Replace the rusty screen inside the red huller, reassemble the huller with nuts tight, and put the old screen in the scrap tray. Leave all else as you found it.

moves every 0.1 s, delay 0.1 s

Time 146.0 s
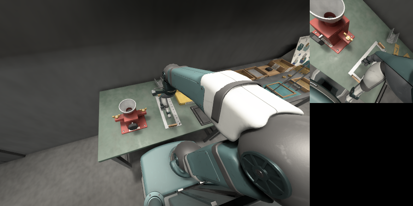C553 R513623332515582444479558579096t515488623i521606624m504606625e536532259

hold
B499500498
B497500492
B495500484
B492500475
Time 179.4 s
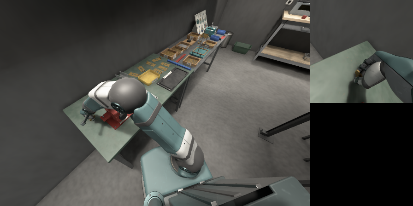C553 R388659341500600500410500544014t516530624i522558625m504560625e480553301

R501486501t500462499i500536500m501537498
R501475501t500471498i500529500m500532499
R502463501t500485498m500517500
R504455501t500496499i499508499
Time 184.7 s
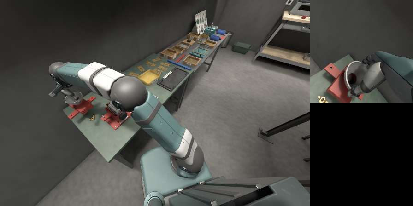C553 R374620354502600500411502545085t515498625i521598626m504598625e480554303

R488536499501499501500
R496527499
R499516499
R500506499
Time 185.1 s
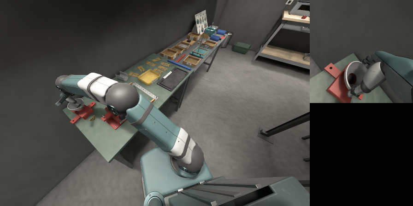C553 R369634354501600501410501544085t515498625i521598626m504597625e473562305

hold
hold
hold
hold
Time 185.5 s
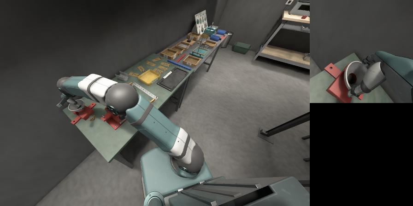C553 R369636354501600501410500544085t515498625i521598626m504597625e473562305

R501497500
R502496500
hold
hold
hold
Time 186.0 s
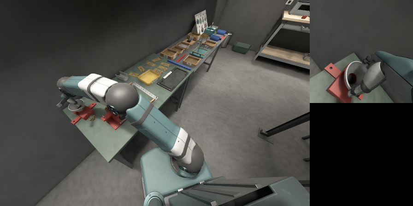C553 R369635354501600501410500544085t515498625i521598626m504597625e473562305

R501500500t502545496i499470501m501483499
R501501500t500515501i500490501m500494500
Rt500499500i500501500m500501500
Rt500497500i500503500m500503500
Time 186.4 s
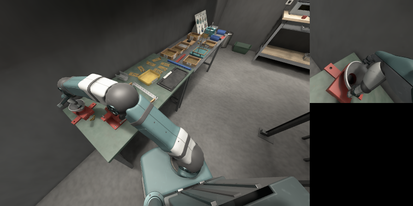C553 R369636354501600501410500544087t515497625i521598626m504598625e473562305

Rt500496499i500504499m500505500
Rt500494499i500504499m500508500
R500501500500500500500t500494499i500504499m500506500
R500499500m500503500
